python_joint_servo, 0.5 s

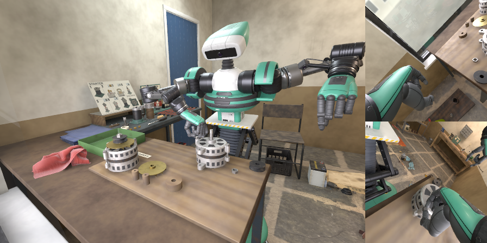R joints 86 40 -80 107 108 -68 -48, 399 -5 101, 0 -1 -100, -34 94 -1, 0, tips 18 36 106, 19 58 108, 7 44 69, -10 40 61, -21 39 55. L joints 63 116 -47 123 108 -53 0, 399 416 221, 0 1 -100, -98 21 0, 19, tips 15 -23 124, 15 -71 125, 6 -44 74, -10 -40 66, -21 -39 60. Torso joints 227. Base. Camera 1018 360 371, -79 -56 -25, -57 82 -5
right.servo_j([1.500, 0.691, -1.404, 1.868, 1.880, -1.193, -0.836])
right.gripper.move(0.000)
right.move_thumb(0.018, 0.036, 0.106)
right.move_index(0.019, 0.058, 0.108)
right.move_middle(0.007, 0.044, 0.069)
right.move_ring(-0.010, 0.040, 0.061)
right.move_little(-0.021, 0.039, 0.055)
left.servo_j([1.092, 2.032, -0.818, 2.139, 1.880, -0.932, 0.003])
left.gripper.move(0.019)
left.move_thumb(0.015, -0.023, 0.124)
left.move_index(0.015, -0.071, 0.125)
left.move_middle(0.006, -0.044, 0.074)
left.move_ring(-0.010, -0.040, 0.066)
left.move_little(-0.021, -0.039, 0.060)
torso.move(0.227)
base.move(0.000, 0.000, 0.000)

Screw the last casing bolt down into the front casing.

right.servo_j([1.541, 0.827, -1.491, 2.262, 1.086, -1.077, 0.663])
right.move_thumb(0.020, 0.048, 0.099)
right.move_index(0.021, 0.044, 0.100)
right.move_middle(0.007, 0.044, 0.063)
right.move_ring(-0.010, 0.041, 0.057)
right.move_little(-0.021, 0.040, 0.052)
left.servo_j([1.092, 2.032, -0.819, 2.139, 1.880, -0.931, 0.002])
left.move_ring(-0.010, -0.040, 0.065)
